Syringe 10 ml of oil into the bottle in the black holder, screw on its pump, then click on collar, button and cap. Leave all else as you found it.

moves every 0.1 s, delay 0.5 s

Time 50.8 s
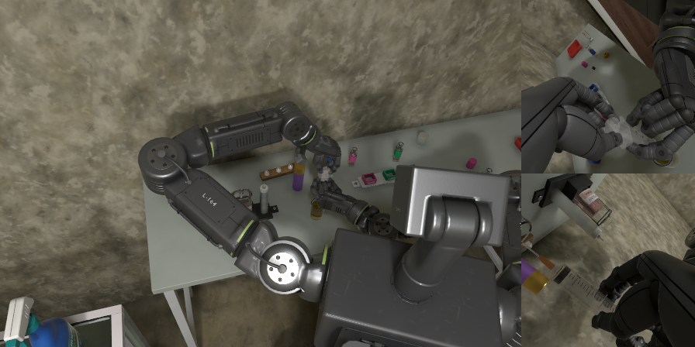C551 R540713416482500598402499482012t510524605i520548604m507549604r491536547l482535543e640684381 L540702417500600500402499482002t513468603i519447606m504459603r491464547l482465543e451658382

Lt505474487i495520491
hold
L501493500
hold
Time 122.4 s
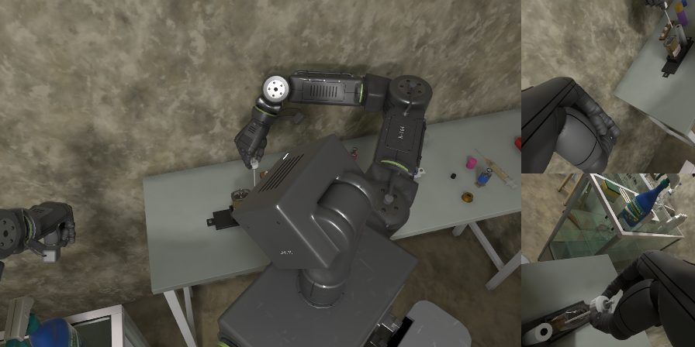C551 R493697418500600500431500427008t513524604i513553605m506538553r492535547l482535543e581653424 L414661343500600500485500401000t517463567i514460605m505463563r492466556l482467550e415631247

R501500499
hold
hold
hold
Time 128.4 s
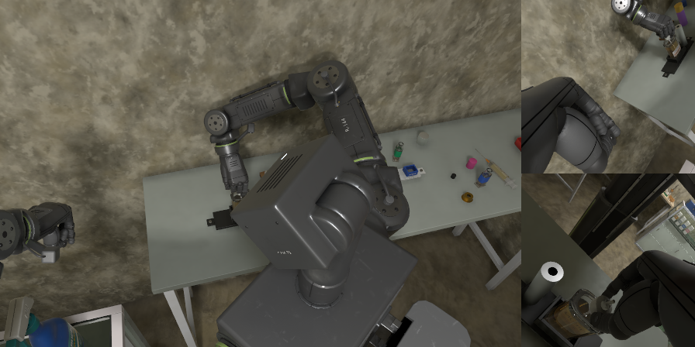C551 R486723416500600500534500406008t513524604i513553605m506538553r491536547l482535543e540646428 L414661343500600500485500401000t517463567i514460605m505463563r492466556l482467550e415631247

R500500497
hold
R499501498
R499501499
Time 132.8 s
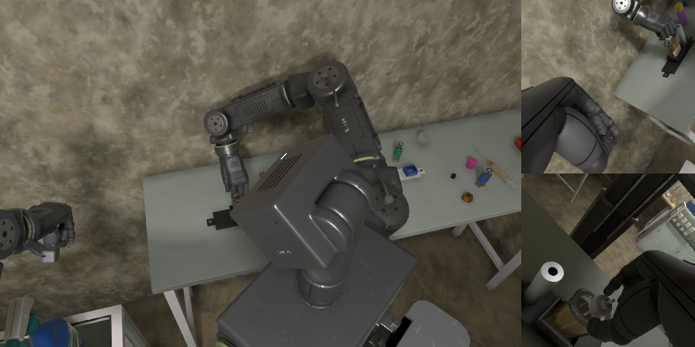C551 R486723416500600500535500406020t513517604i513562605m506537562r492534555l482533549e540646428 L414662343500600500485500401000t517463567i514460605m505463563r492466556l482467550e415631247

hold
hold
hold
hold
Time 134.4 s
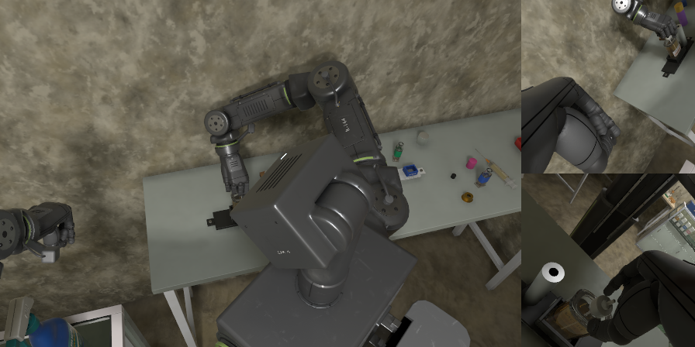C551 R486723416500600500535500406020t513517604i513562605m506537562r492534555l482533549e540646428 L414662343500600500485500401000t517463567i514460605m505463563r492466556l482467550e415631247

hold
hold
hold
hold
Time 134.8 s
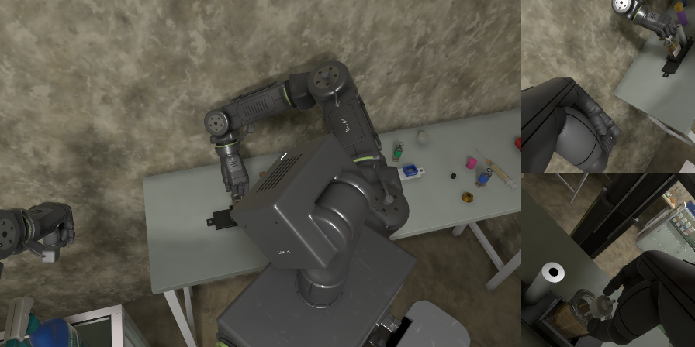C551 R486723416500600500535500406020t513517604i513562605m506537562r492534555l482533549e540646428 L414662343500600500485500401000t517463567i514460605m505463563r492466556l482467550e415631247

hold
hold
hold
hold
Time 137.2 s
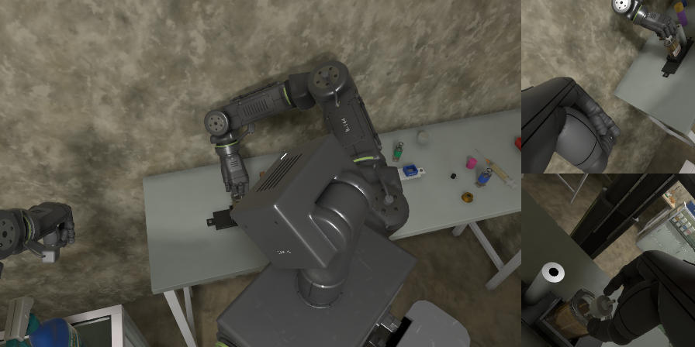C551 R486723416500600500535500406020t513517604i513562605m506537562r492534555l482533549e540646428 L414662343500600500485500401000t517463567i514460605m505463563r492466556l482467550e415631247

hold
Rt500504500i500496500
hold
Ri500496500
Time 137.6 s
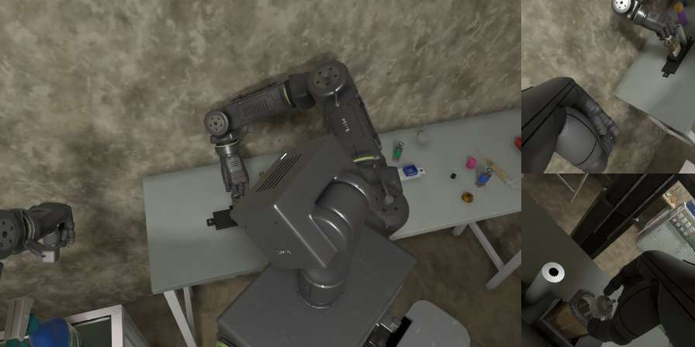C551 R486723416500600500535500406020t513517604i513562605m506537562r492534555l482533549e540646428 L414662343500600500485500401000t517463567i514460605m505463563r492466556l482467550e415631247

R502499500500502501500t500503500i500496500
R502499500500508501500t500503500i500496500
R501499500500516500500i500496500
R501500499500527500500t500503500i500495500
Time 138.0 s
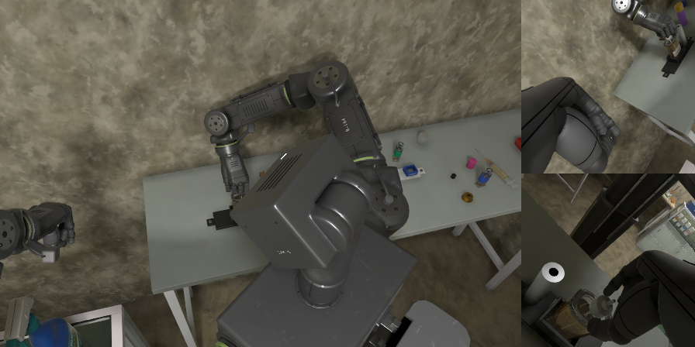C551 R486723416500600500535500406017t513518604i513560605m506537562r492534555l482533549e540646428 L414662343500600500485500401000t517463567i514460605m505463563r492466556l482467550e415631247

R501500499500538500500t500503500i500501500
R501500499500550500500t501504499i501495498e546515503
R501500500500557500500t502513496i502486495m500500498r500501498l500500499e554521501
R502499500500551501500t503521492i504477491m500500497r500500497l500500498
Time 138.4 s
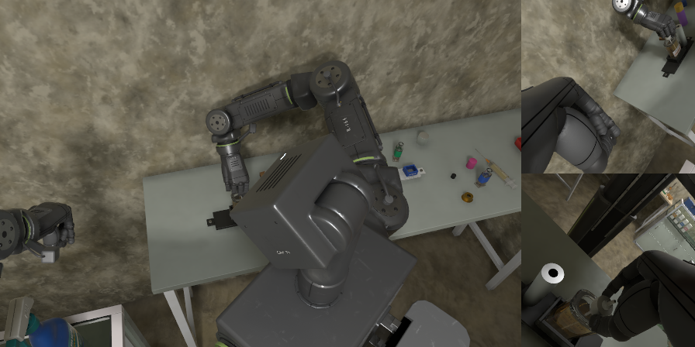C551 R486723416500600500531500405011t513522604i513556605m506537562r492534555l482533549e541646428 L414662343500600500485500401000t517463567i514460605m505463563r492466556l482467550e415631247

R502499500500538501500t504523491i504477490l501500498
R501499500500528501500m500500497r500500498l501501498
R500499499500523501500t504519494i501481493r500500498l501501498
R500499499500523501500t503512497i501488497m500500497r500500498
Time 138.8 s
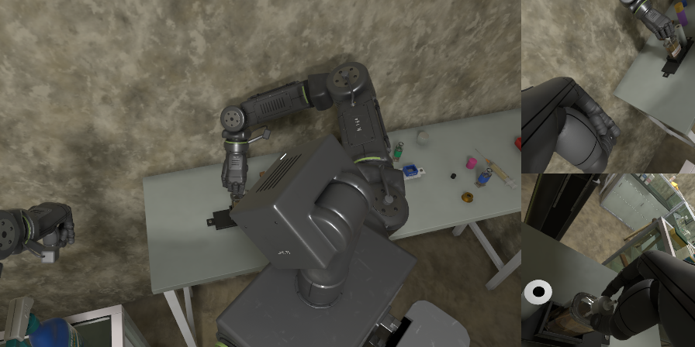C551 R486723416500600500485500401009t512523604i513554605m506537562r492534555l482533549e551648429 L414662343500600500485500401000t517463567i514460605m505463563r492466556l482467550e415631247

R501499499500525500500t502509498i501491498r500500498l500500498
R501500500500536500500m500500497r500500498e524504494
R501500500500549499500r500500498l500500498
R501500499500558500500m500500498r500501498e529510492
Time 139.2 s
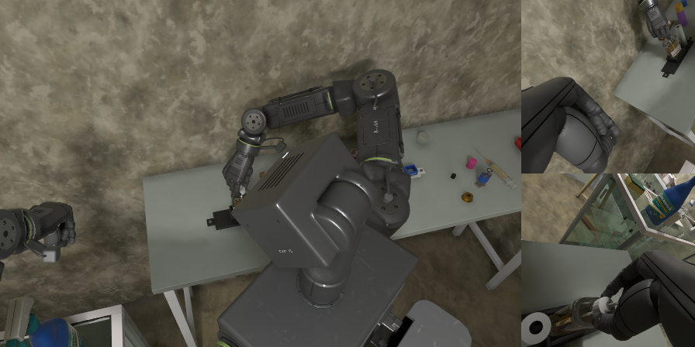C551 R487723416500600500442500419007t512525604i513552604m506537558r492534552l482534547e565652428 L414661343500600500485500401000t517463567i514460605m505463563r492466556l482467550e415631247

R501499498500560500500t502513496i502488496m500501498l500501498
R501500498500561501500t503515495i503485495r500501499
R500500500501563501500t503518494i503483493r500501499
R499499501501565502500t503521492i503480491
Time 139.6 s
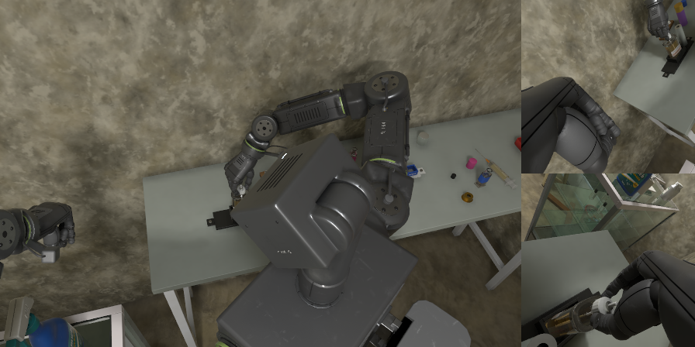C551 R487723416501600501418501443009t512524604i513553605m506537555r492534550l482534545e572652427 L414662343500600500485500401000t517463567i514460605m505463563r492466556l482467550e415631247

R499499501501567501500t504523491i504477490r500501499
R500498500501564501500
R500499499501556501500i504478491e446493512 Le499500501
R499499497501548500500e434465508
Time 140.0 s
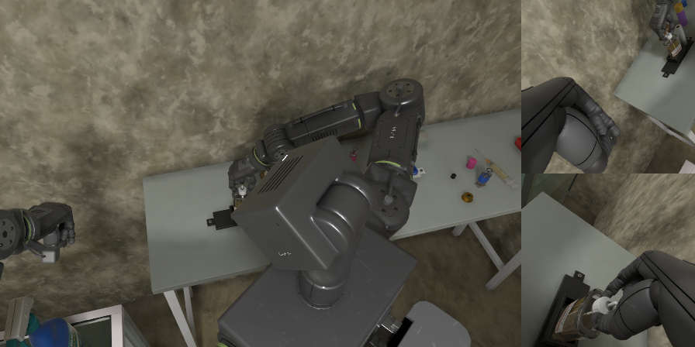C551 R487723416502600500401502510008t512524604i514553605m506538553r492535548l482535543e580655424 L414661343500600500485500401000t517463567i514460605m505463563r492466556l482467550e415631247

R500499498501545499500e421436500
R502499500501552498500e408423486
R503498503502555497500e414434477
R503498503502541498500e441459479
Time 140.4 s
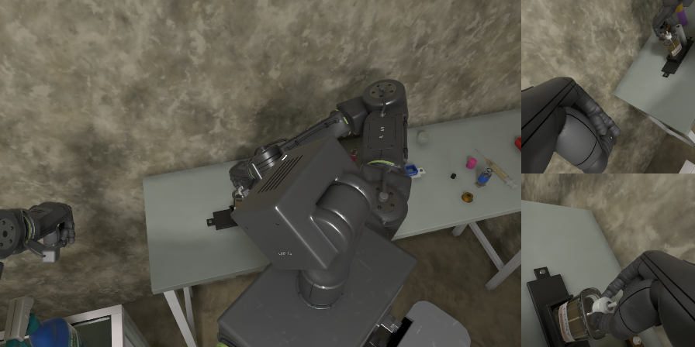C551 R487723416500600499435501576008t513525604i513552605m506538553r492536547l482535543e572658427 L414662343500600500485500401000t517463567i514460605m505463563r492466556l482467550e415631247

Rt507521492
R503498500501507499500
Rt506518494i500482493
Rt505510497i499489496
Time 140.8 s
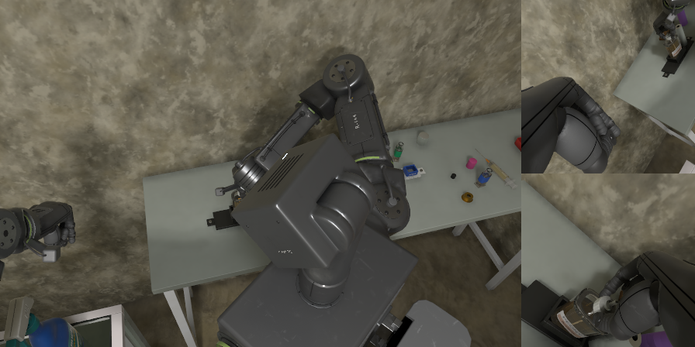C551 R486723415499600498486502599007t511526604i516553605m506538553r492536547l482535543e548642428 L414661343500600500485500401000t517463567i514460605m505463563r492466556l482467550e415631247

Rt503509498i499491497
hold
hold
R501499500
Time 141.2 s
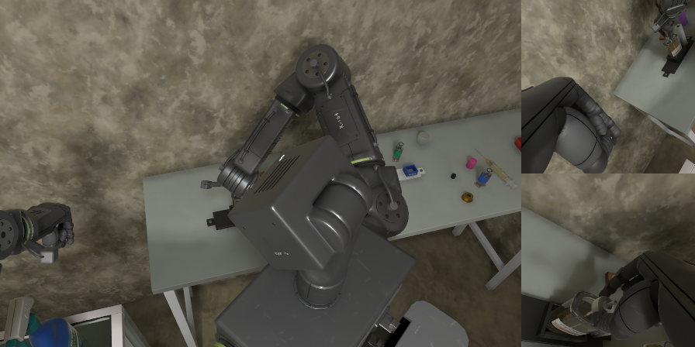C551 R486723416500600500513500599008t513525604i516553605m506538553r492536547l482535543e534632423 L413662343500600500485500401000t517463567i514460605m505463563r492466556l482467550e415632247

hold
hold
hold
Rt499510497
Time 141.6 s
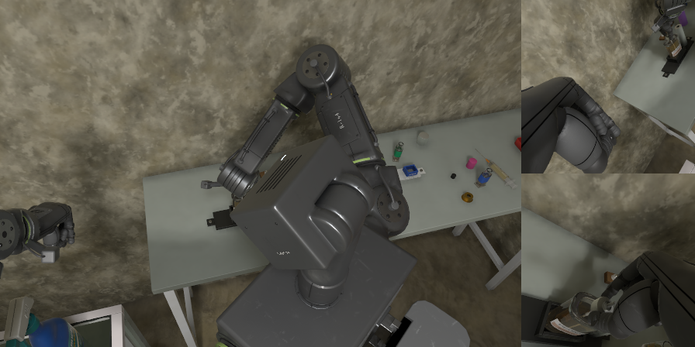C551 R486723416500600500513500599009t515524604i513553605m506538553r492536547l482535543e533632423 L413662343500600500485500401000t517463567i514460605m505463563r492466556l482467550e415632247

hold
hold
hold
hold
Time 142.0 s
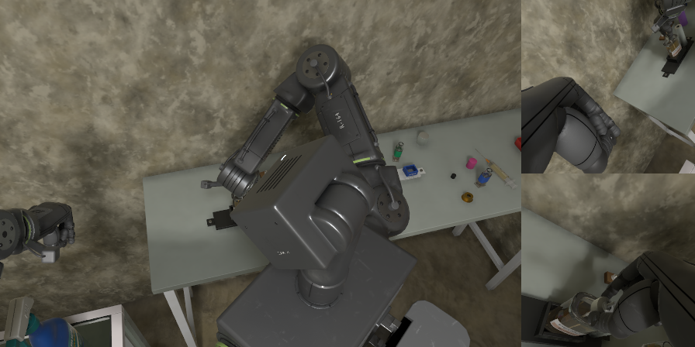C551 R486723416500600500513500599009t515524604i513553605m506538553r492536547l482535543e533632423 L414662343500600500485500401000t517463567i514460605m505463563r492466556l482467550e415632247

hold
hold
hold
hold
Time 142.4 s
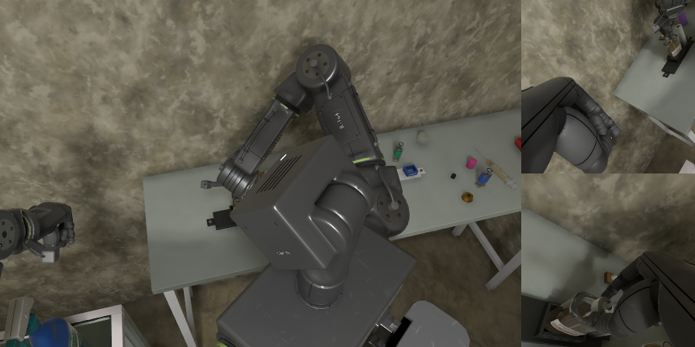C551 R486723416500600500513500599009t514524604i513553605m506538553r492536547l482535543e533632423 L414662343500600500485500401000t517463567i514460605m505463563r492466556l482467550e415632247

hold
hold
hold
hold
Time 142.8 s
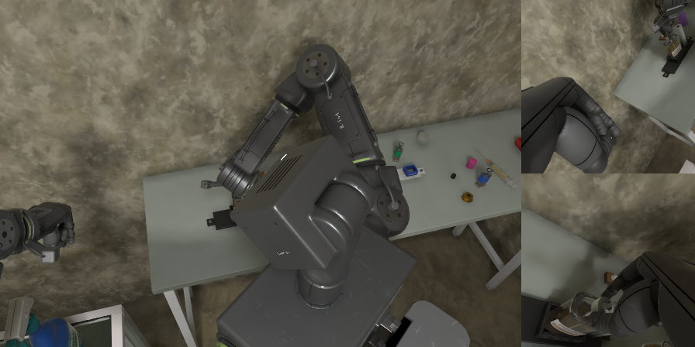C551 R486723416500600500513500599009t514524604i513553605m506538553r492536547l482535543e533632423 L414662343500600500485500401000t517463567i514460605m505463563r492466556l482467550e415632247

Rt499508498i501492498
R501499500t500503499i501497499e496495497
Rt500499500i500501500e495494497
R500499500500499500500t500499500i500501500
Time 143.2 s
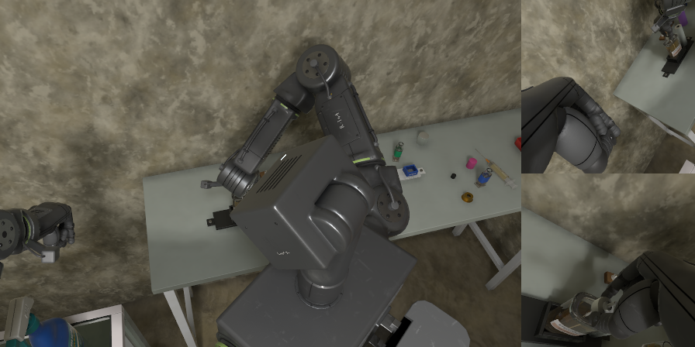C551 R486723416500600500513500599009t514524604i513553605m506538553r492536547l482535543e533632423 L414662343500600500485500401000t517463567i514460605m505463563r492466556l482467550e415632247

R500499499499495500500t500498500i500502500
R501499499499488500500t500498500i500502500
R502499500500469500500t500495500i500505500m500500501r500500501l500500501
R502499500500451500500t499496500m500499504r500500503l500499503e545506510
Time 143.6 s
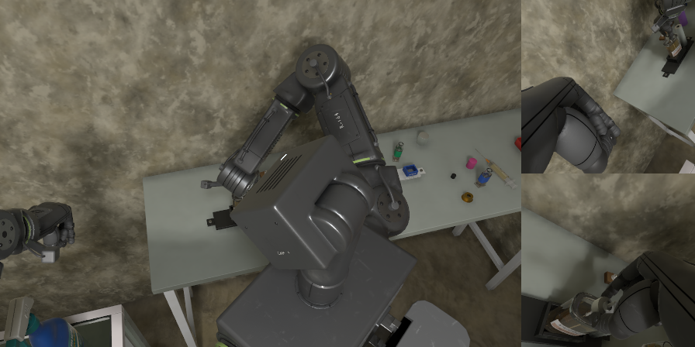C551 R486723416500600500513500599010t514523604i513554605m506538553r492536547l482535543e533632423 L414662343500600500485500401000t517463567i514460605m505463563r492466556l482467550e415632247

R502499500500438500500m500498506r500499503e568520514
R502499499500433500500m499499506r500498505l500498504e584531513
R502499500500431501500i500501500m499500505r500499503l500500503
R502500500500432501500m500500504r500500503
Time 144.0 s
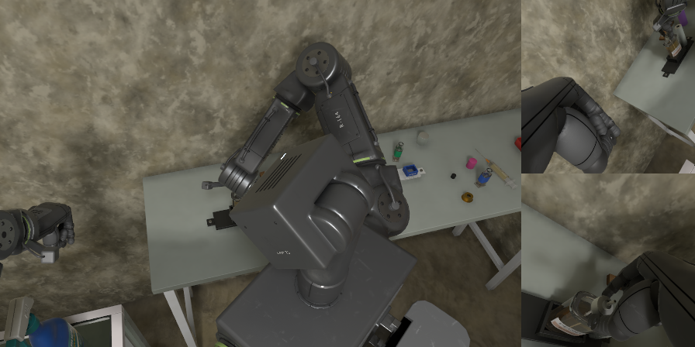C551 R486723416501600499505500600013t514521604i513557605m506538553r492536547l482535543e533630423 L413662343500600500485500401000t517463567i514460605m505463563r492466556l482467550e415631247

R501499500500437501500t499500500m500500502r500500503l500500501
R501499500500443501500m500500501r500500502l500500501
R500498500499448502500r500499502l501499502
R499498501499451502500m500500501e508510499
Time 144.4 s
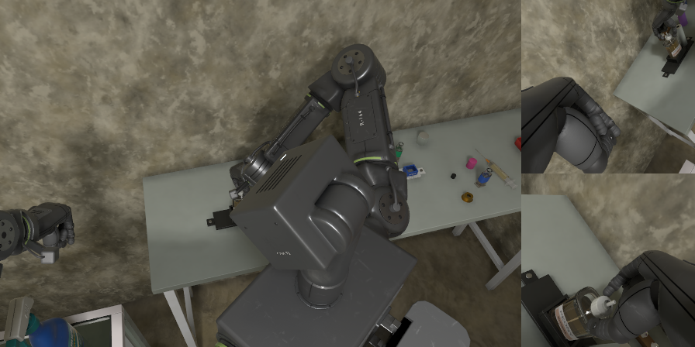C551 R486723416502600500439502579018t513518604i513560605m505536559r492534551l482533547e552634426 L414662342500600500485500401000t517463567i514460605m505463563r492466556l482467550e415632247

R499498501500453502500e501515502
R499498500500451501500e495524505
R500498499500444501500e487529507
R501499498499437501500
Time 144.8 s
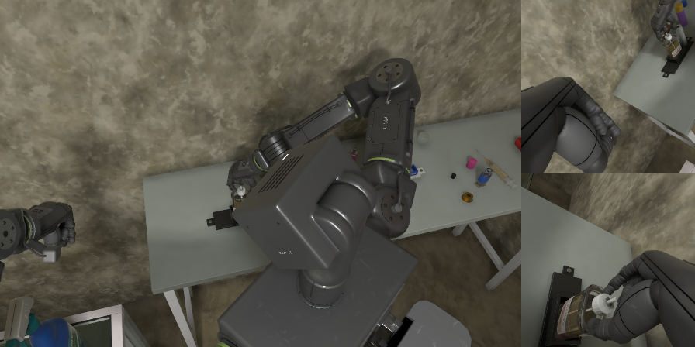C551 R487723416503600501402502517018t513518604i513561605m505536562r492534554l481534548e573643426 L414661343500600500485500401000t517463567i514460605m505463563r492466556l482467550e415632247

R500499498498432501500
R499498498498431501500e449506509
R499498498499431501500
R500498498499431501500e439494503
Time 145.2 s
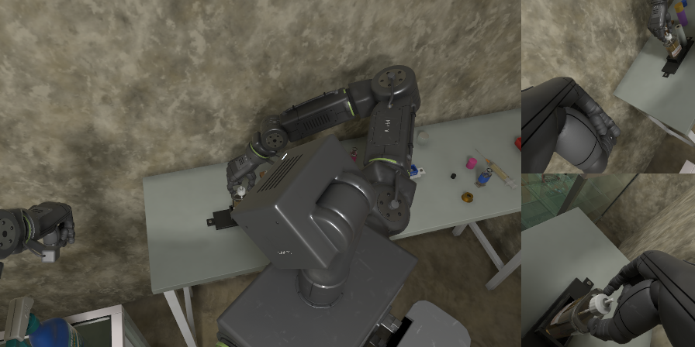C551 R486723417502600502408502462018t512518604i513561605m505536562r492533555l482533550e575647426 L414661343500600500485500401000t517463567i514460605m505463563r492466556l482467550e415631247

R500499497500431500500e431476497
R501499498501439499500e431459490
R501498500502460499500e449463489
hold
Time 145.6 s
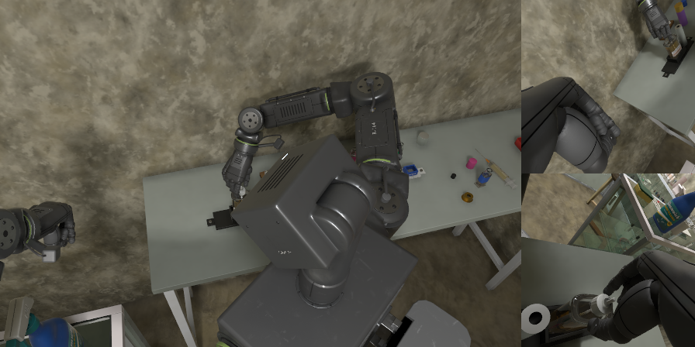C551 R486723417500600501462500408018t512518604i513561605m505536563r492533555l482533550e564654429 L414662343500600500485500401000t517463567i514460605m505463563r492466556l482467550e415631247

hold
hold
R503500501
hold
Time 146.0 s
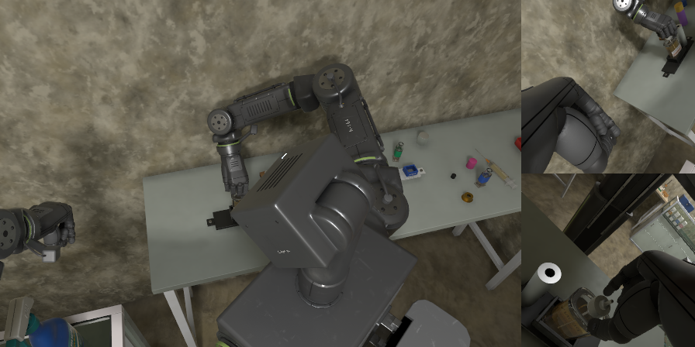C551 R486723416499600499537499407018t512518604i513561605m505536563r492533555l482533550e543648429 L414662343500600500485500401000t517463567i514460605m505463563r492466556l482467550e415631247

hold
hold
hold
hold
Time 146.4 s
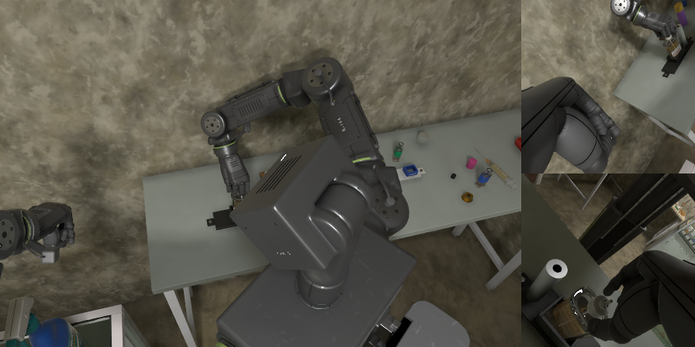C551 R486722416499600500545500411018t512518604i513561605m505536563r492533555l482533550e537643427 L414661343500600500485500401000t517463567i514460605m505463563r492466556l482467550e415632247

hold
hold
hold
hold
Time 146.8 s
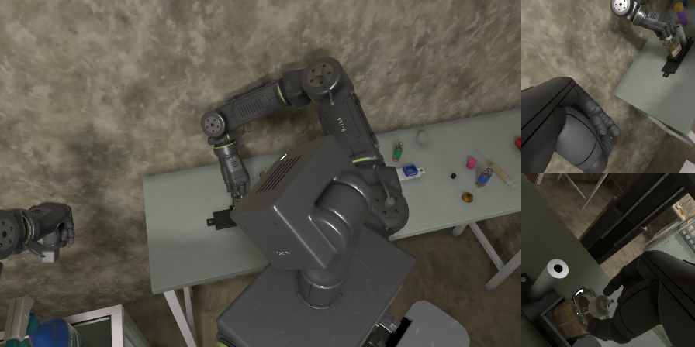C551 R486723416499600500545500411018t512518604i513561605m505536563r492533555l482533550e537643427 L414662343500600500485500401000t517463567i514460605m505463563r492466556l482467550e415632247

hold
hold
hold
hold
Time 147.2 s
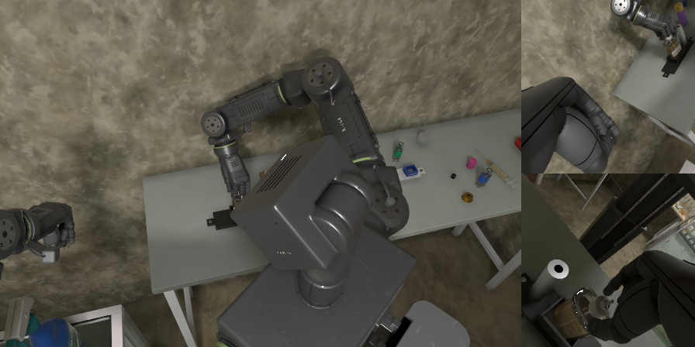C551 R486723416499600500545500411018t512518604i513561605m505536563r492533555l482533550e537643427 L414662343500600500485500401000t517463567i514460605m505463563r492466556l482467550e415632247

hold
hold
hold
hold
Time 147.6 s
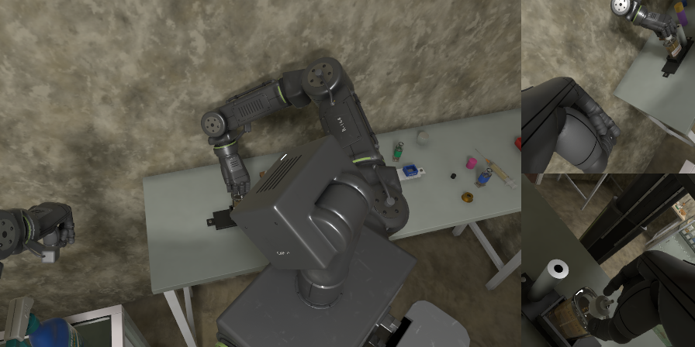C551 R486723416499600500545500411018t512518604i513561605m505536563r492533555l482533550e537643427 L414662343500600500485500401000t517463567i514460605m505463563r492466556l482467550e415632247

hold
hold
hold
hold
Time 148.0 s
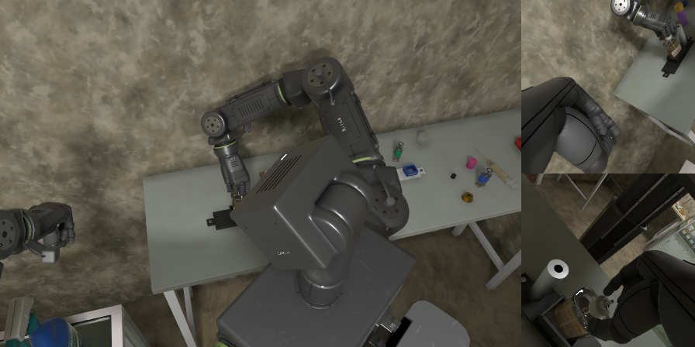C551 R486723416499600500545500411018t512518604i513561605m505536563r492533555l482533550e537643427 L414662343500600500485500401000t517463567i514460605m505463563r492466556l482467550e415632247

hold
Rt500504500i500496500
R501499500500500499500t500505500i500495500
R502499500i500495500
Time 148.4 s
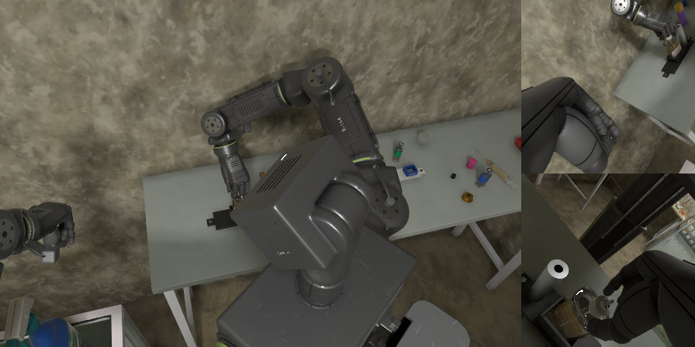C551 R486723416499600500545500411018t512518604i513561605m505536563r492533555l482533550e537643427 L414662343500600500485500401000t517463567i514460605m505463563r492466556l482467550e415632247

R502500500500501499500t500504500i500494500
R502500500500507500500t500504500i500494500
R501500500500515500500i500496500
R501500500500525500500t501504499i501494498
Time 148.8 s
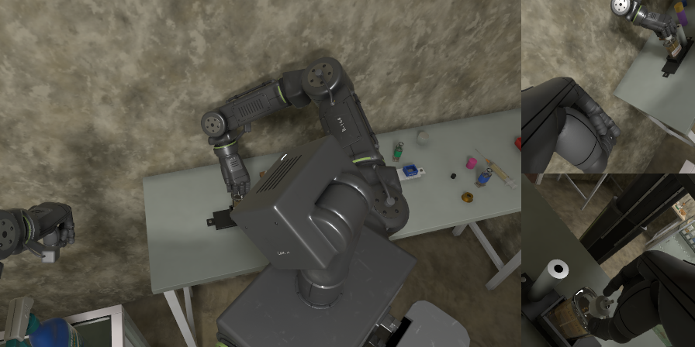C551 R486723416499600500545500411016t513519604i513560606m505536563r492533555l482533550e537643427 L414662343500600500485500401000t517463567i514460605m505463563r492466556l482467550e415632247

R501500500500535500500t502513496i503485495m500500498r500501498l500500499e530511506
R501500500500546500500t503522492i504477490m500500497r500500497l500500498e546520507
R502500500500555501500t504524490i504476489e559525505
R502500500500561501500t504524490i504476489m500500497r500500498l501500498e563526501
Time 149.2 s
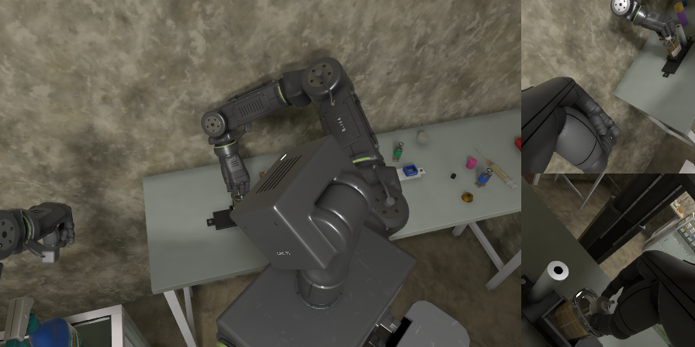C551 R487723417500600500541500409010t512523605i513555606m505536563r492533555l482533550e537643427 L414662343500600500485500401000t517463567i514460605m505463563r492466556l482467550e415632247

R502500500500563501500i504476490m500500497r500500498l501500498
R501500500500564501500t504524491r500500498
R501500500500563501500m500500497r500500498l500500498
R501500499500561501500e540506490
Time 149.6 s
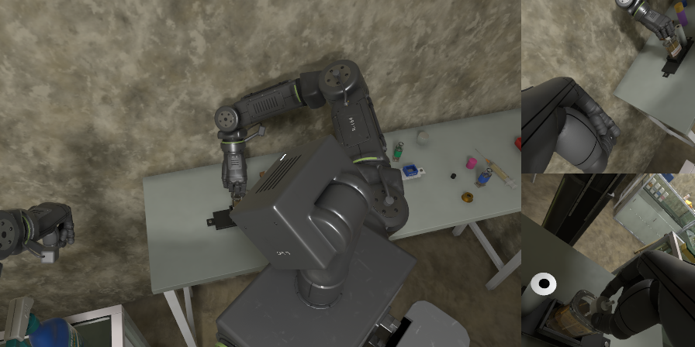C551 R486723416501600500499500400007t512525604i513553605m505536560r492534553l482533548e546646429 L413662343500600500485500401000t517463567i514460605m505463563r492466556l482467550e415632247

R501501499500559501500m500500497r500500498l500500498
R501501499500558501500e523510493
R500500499500557501500
R500501499500559501500t506523491m500501498r499501499l500501499
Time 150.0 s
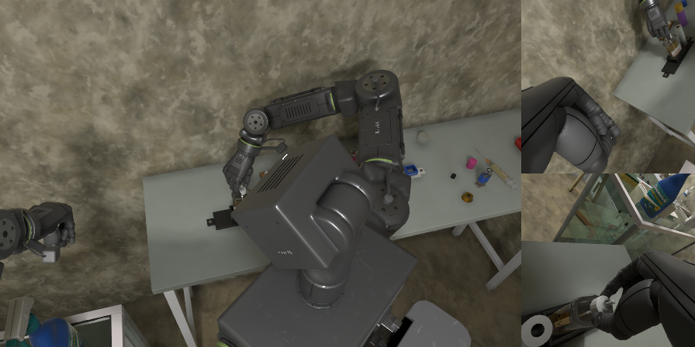C551 R487723417501600500432501427007t512525604i515553605m505537557r492533551l483533546e567652428 L414661343500600500485500401000t517463567i514460605m505463563r492466556l482467550e415631247

R500500500501561501500
R500500500501563501500
R500500500502563501500e459505512
R500500500502561501500t506524491r500501499l500501499e448500514
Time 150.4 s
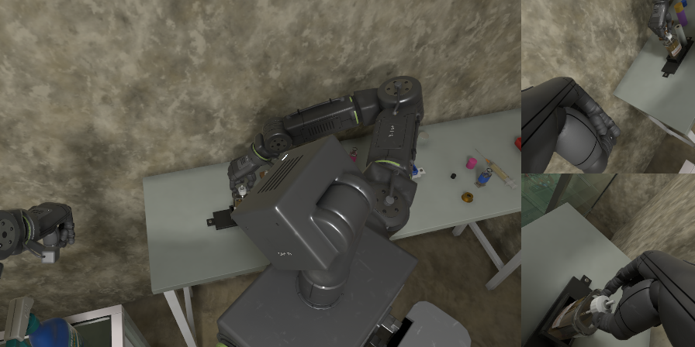C551 R487723417502600500401501488007t511525604i515553605m505537554r492533549l482533544e579654425 L414662342500600500485500401000t517463567i514460605m505463563r492466556l482467550e415631247

R499501498501557500500e432473511
R499501497500554500500e414442502
R500500500501556499500e403424489
R502500503502555498500e411433479
